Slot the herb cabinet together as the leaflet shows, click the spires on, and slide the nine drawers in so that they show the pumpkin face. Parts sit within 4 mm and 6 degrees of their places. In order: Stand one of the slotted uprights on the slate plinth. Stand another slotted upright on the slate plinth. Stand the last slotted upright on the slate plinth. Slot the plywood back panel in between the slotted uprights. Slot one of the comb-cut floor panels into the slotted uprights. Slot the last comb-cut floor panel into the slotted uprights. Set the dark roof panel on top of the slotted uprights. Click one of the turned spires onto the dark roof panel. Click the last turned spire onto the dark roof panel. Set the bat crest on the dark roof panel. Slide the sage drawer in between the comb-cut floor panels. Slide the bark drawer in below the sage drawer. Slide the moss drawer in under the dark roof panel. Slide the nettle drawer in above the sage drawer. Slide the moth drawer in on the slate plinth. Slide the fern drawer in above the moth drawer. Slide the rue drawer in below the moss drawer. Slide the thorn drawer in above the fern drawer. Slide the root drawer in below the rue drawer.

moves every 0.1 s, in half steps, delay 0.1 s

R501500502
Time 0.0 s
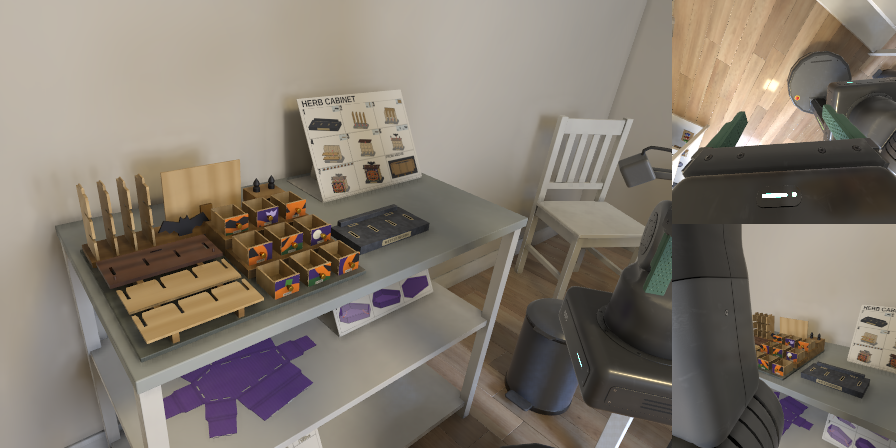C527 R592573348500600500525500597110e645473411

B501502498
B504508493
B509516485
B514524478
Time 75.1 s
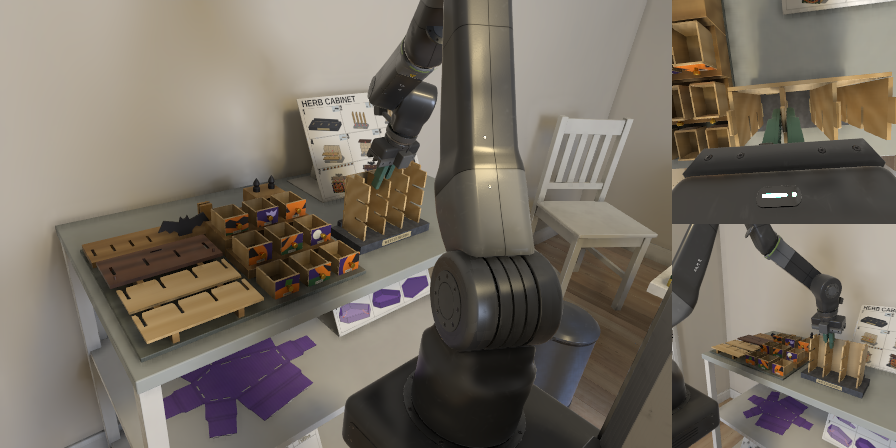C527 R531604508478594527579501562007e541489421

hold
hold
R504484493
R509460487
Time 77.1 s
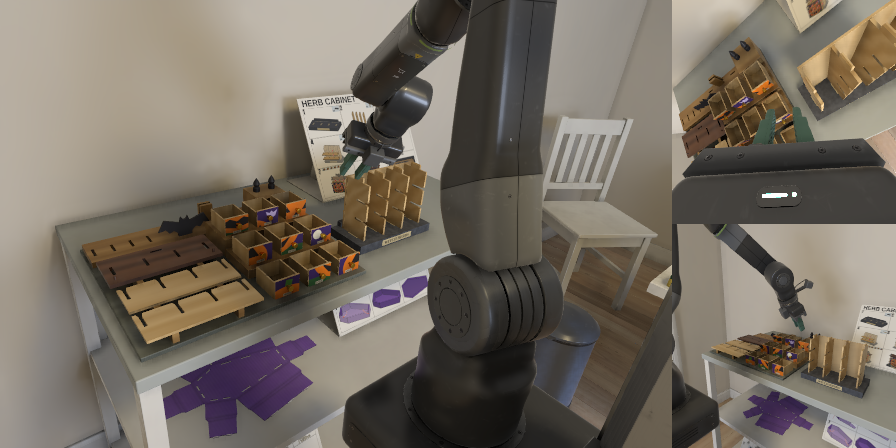C527 R511589483465580549593530520024e542476390

R455520442498528526500
R454520441498528526500
R453522438497528528500
R451524433497526528500
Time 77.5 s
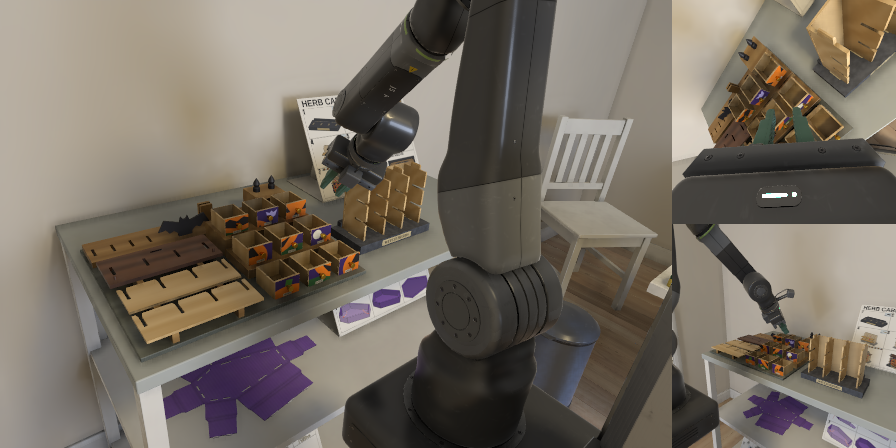C527 R501594471461573556588548500024e540475386

R449526427497526528500
R446528424495526529500
R444530420495524529500
R441532417496522530500
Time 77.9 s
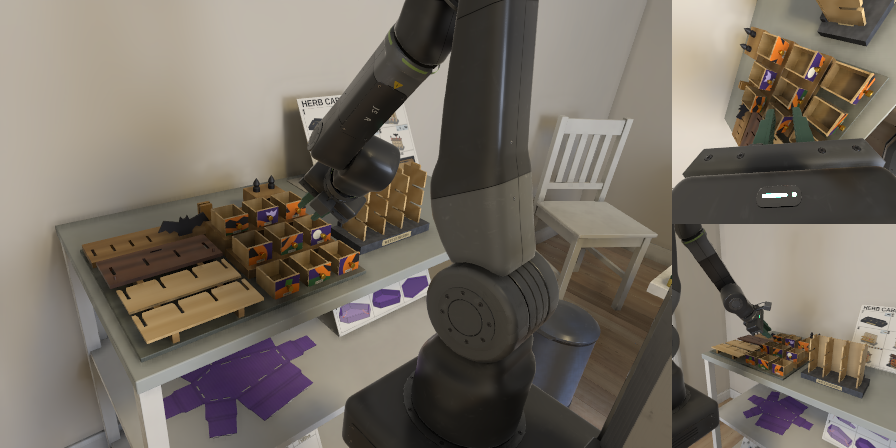C527 R490600456458566562574564482024e534476384

R443534413497518528500
R443534413498516526500
R443534413500514527500
R441534412504510527500
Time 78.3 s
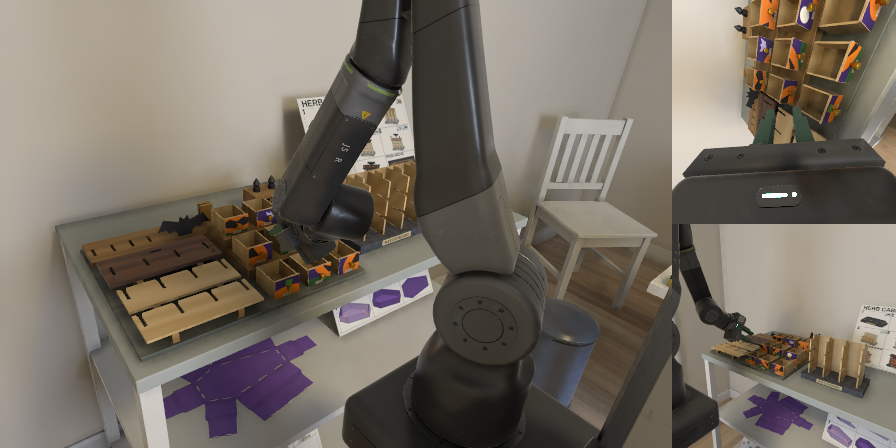C527 R478607438455558567557577471024e517480383

R441534412508506529500
R440534414510506530500
R441530417511504532500
R446528421512502535500
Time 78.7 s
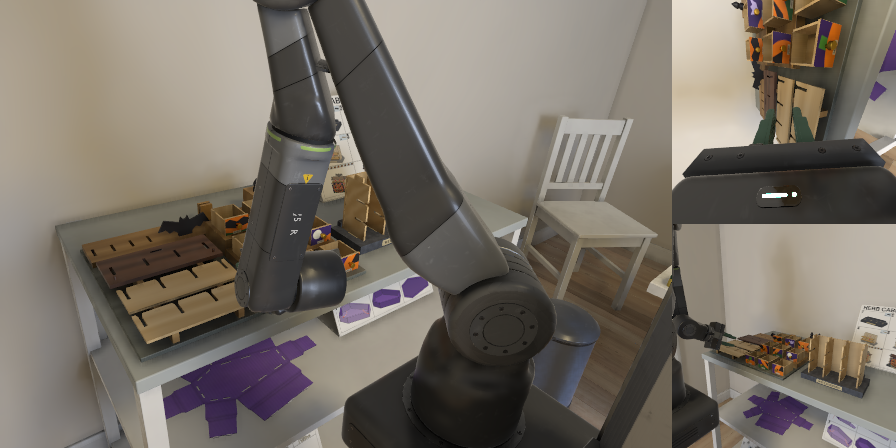C527 R465615419448544573538589473024e488493370

R457522434510500534500
R469516451509500527500
R483508471504500518500
R492504489
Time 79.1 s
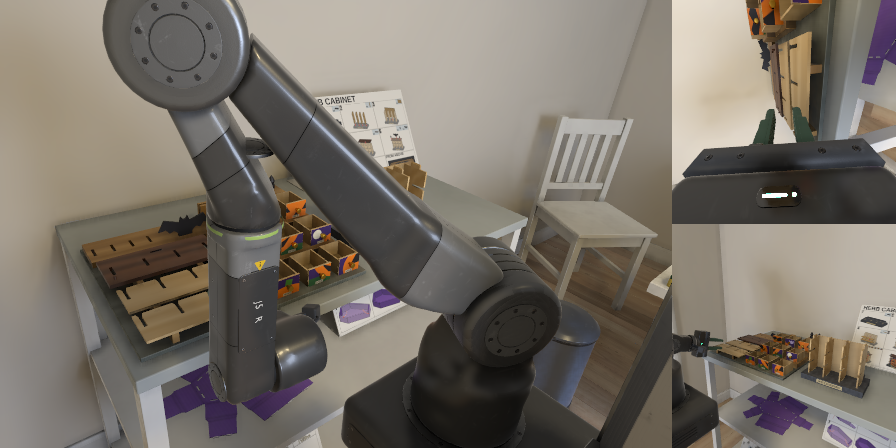C527 R456619406441526576517596480024e470511351

hold
hold
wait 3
R503500504
hold
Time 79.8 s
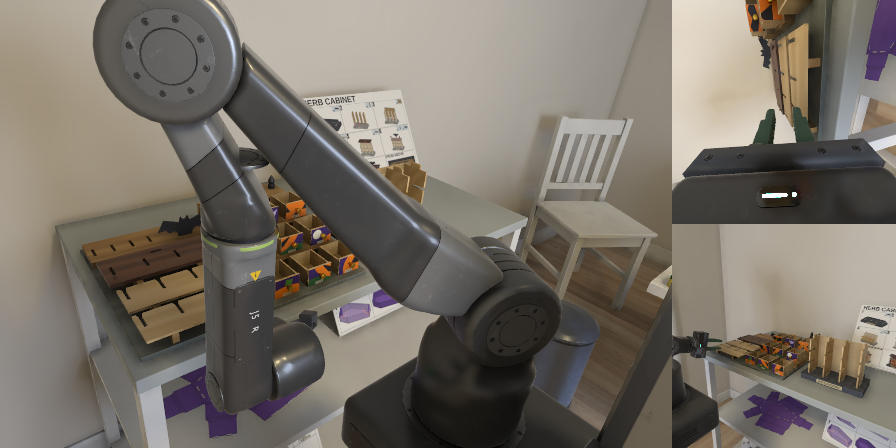C527 R456619405440526576516597480024e469513349

R503500504
hold
hold
R503512499508500506494
